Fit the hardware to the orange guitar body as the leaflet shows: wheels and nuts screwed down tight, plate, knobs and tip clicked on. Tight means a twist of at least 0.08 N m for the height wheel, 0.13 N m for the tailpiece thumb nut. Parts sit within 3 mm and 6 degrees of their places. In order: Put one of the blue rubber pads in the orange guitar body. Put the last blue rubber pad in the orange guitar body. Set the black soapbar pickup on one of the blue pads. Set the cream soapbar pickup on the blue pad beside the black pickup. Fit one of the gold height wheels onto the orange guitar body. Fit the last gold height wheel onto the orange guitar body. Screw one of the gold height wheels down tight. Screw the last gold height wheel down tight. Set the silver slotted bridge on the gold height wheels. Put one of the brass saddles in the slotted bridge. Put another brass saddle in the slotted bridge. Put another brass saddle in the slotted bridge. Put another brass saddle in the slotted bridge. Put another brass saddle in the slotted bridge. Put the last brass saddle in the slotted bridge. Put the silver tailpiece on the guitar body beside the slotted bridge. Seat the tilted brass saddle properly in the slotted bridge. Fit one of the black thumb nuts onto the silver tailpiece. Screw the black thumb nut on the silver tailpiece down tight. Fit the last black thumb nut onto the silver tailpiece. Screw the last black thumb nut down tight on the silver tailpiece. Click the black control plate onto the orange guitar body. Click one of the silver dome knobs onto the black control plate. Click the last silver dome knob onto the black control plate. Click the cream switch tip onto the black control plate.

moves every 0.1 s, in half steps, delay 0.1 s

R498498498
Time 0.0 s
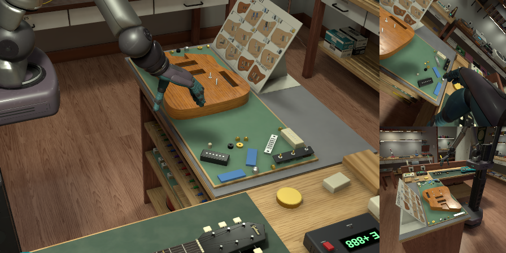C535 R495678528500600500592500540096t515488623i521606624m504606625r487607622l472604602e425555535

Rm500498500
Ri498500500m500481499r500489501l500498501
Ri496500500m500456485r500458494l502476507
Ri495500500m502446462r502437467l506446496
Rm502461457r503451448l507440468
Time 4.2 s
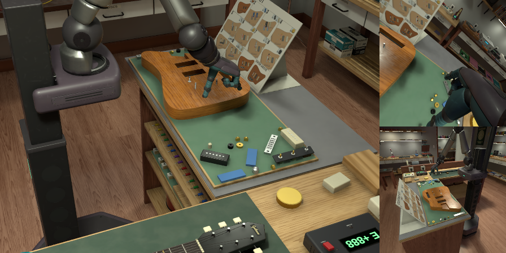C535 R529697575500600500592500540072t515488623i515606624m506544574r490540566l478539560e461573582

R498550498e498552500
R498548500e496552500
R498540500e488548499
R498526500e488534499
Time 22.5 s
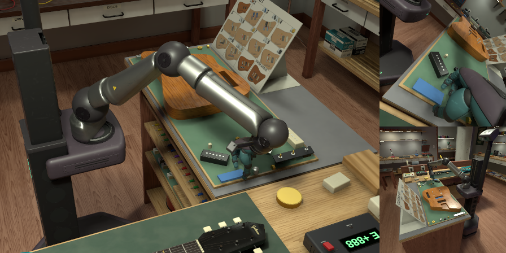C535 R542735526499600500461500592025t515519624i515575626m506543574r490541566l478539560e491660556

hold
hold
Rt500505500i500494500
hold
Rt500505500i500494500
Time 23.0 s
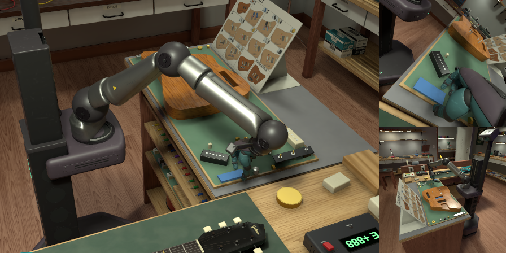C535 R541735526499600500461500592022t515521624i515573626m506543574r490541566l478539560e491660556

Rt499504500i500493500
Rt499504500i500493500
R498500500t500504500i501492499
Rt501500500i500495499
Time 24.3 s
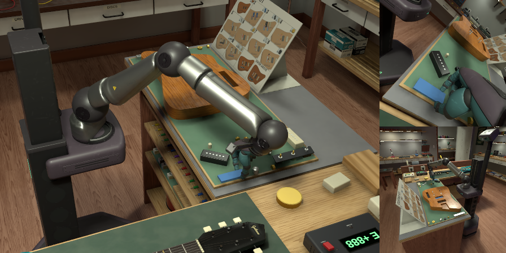C535 R541735526499600500461500592013t515526624i515566626m507543568r490541561l479540555e491660556

R493452525
R485430556502500496500
R477422591502500496500
R470428622503498494500
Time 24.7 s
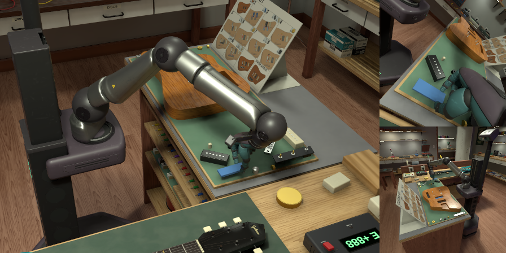C535 R541729530500600500462500592013t515526625i515565625m507544567r490541560l478541554e488656559

R464436641503498494500e422420574
R462450652503498494500e414426569
R460458656503500494500
R460468658503500494500
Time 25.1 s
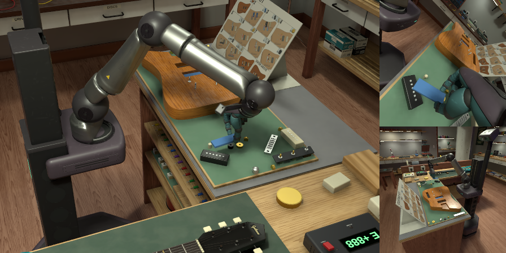C535 R535718552504600501461501592013t515526625i515565625m507544567r490541560l478541554e476642571

R460474658505500491500
R460478658505500491500
R458480658505500489500
R458484658505498491500
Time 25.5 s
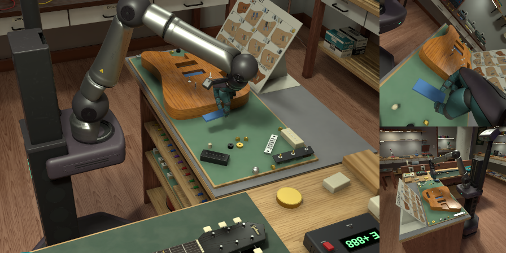C535 R529714579509600503461501592013t515526625i515565625m507544567r490541560l478541554e460634580

R458488658505498491500
R460490658505498491500
R460492658505500489500
R460494658507500489500
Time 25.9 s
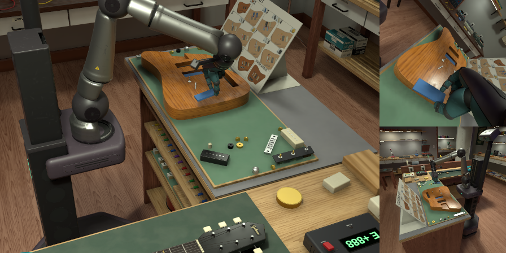C535 R522712606514599505460501592013t515526625i515565625m507544567r490541560l478541554e448629584

R458498658505500489500
R458500658505500491500
R461502660505500491500
R460506658505500491500
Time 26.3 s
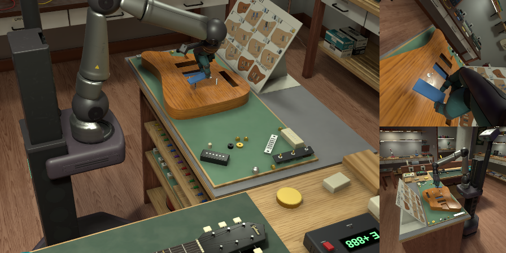C535 R515711633519598507460501592013t515526625i515565625m507544567r490541560l478541554e441628585

R460512656505498491500
R462516654
R465522645503498494500
R470528622503500496500
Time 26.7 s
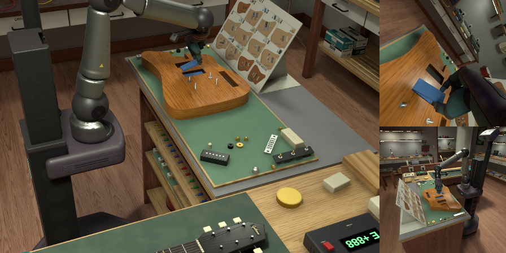C535 R509713660523597509459501591013t515526625i515565625m507544567r490541560l478541554e441629590

R476532589
R488524552
hold
R498504504
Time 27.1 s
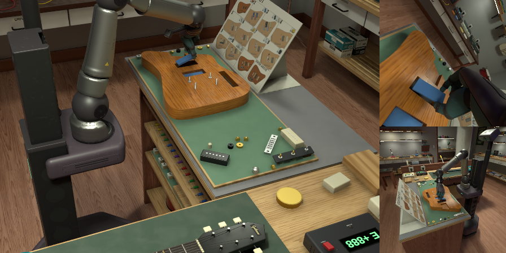C535 R504718678525596510459501591013t515526625i515565625m507544567r490541560l478541554e445631597

hold
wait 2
R500498496
R501498494
hold
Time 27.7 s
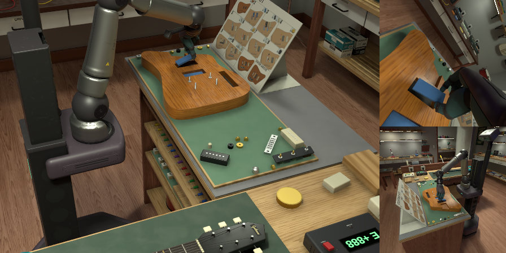C535 R504719679525596511459500591013t515526625i515565625m507544567r490541560l478541554e445631597

hold
hold
hold
R498500496498502504500
R497502494497502508500
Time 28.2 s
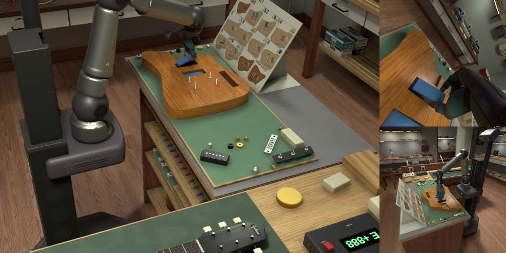C535 R504718679525596511459500591013t515526625i515565625m507544567r490541560l478541554e445631597

R500508496
R500512496
R500516496
R498518496
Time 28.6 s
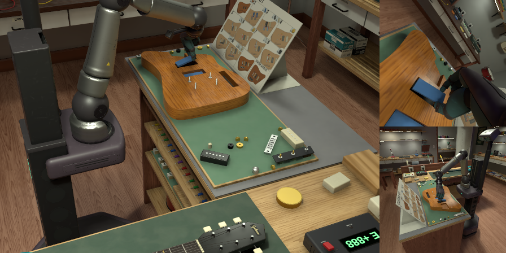C535 R504720678522597509460500592013t515526625i515565625m507544567r490541560l478541554e446631598

R500520498
R500518498
R500512498
hold
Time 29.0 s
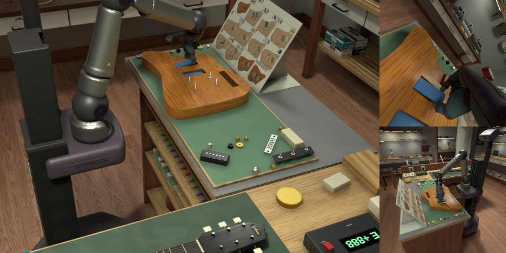C535 R504724678522597509460500592013t515526625i515565625m507544567r490541560l478541554e447632599

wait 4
R496498498
hold
hold
Rt501503499i500497499
Rt501500500i501500500
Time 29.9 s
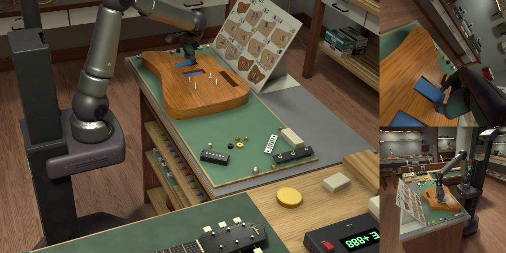C535 R504724678522597509460500592013t514526624i515565625m507544567r490541560l478541554e448632599

Rt500498500i500502500
Rt500495500i500507500m500500501r500500501l500500501
Rt500489500i499512500m500500502r500499503l500499502
Ri500510500r500498503l501498503
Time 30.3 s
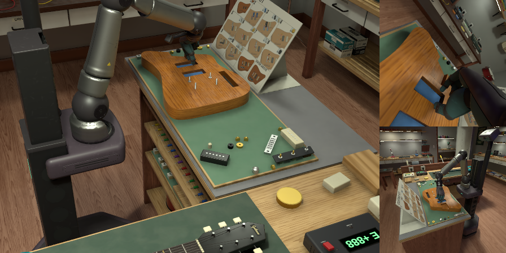C535 R504724678521597509460500592017t515524624i515568625m507544567r490541560l478541554e448632599

Rt500495500m500499505r500499503l501499503
Rm500499505l501499502
Rr500500502l500500502
Rr500500502
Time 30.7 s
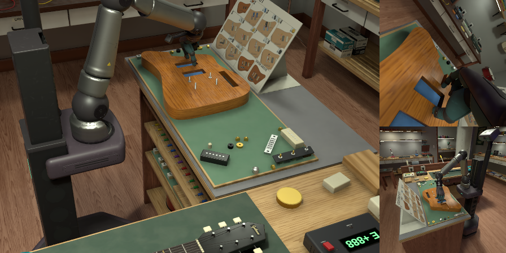C535 R504724678522597509460500592030t515516624i515578625m507543572r490540564l479539558e448632599

R500490484500502500500
R504474463500504502500
R509462426498506502500
R515462389498512504500
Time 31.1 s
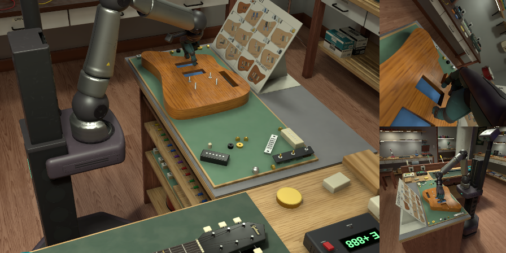C535 R504722675521597509461500592030t515516624i515578625m507543574r490540566l478539559e447631598

R517468359499516506500
R519476343499520506500
R521482336497524508500
R521486334497526508500
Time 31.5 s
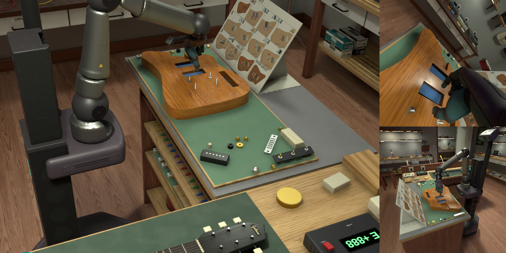C535 R508717652519598506470500595030t515516624i515578625m507543574r490540566l478539559e440628589

R521490334497528510500
R521492334497528510500
R523496334497530510500
R522498332497530510500
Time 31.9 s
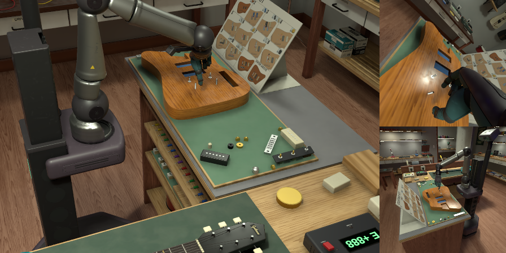C535 R512715624514599503486499599030t515516624i515578625m507543574r490540566l478539559e434627582

R522500332499530510500
R522502332499530510500
R523506334499530510500
R523508334499528510500
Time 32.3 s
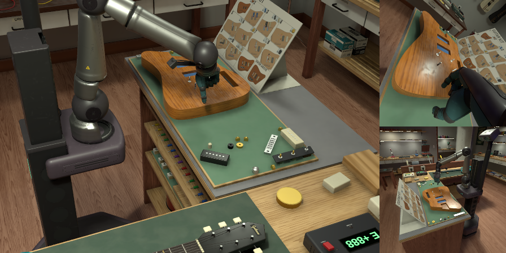C535 R516715596509600501504499600030t515516624i515578625m507543574r490540566l478539559e435627580

R521510334499526510500
R521512334499524508500e577516483
R521516336501524508500e585522474
R521522338501522506500e592528463
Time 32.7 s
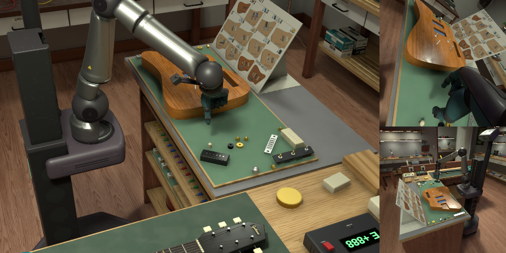C535 R520717568503600500519500598030t515516624i515578625m507543574r490540566l478539559e445628580

R517530357501516506500
R512536384498510504500
R507534423
R503522459
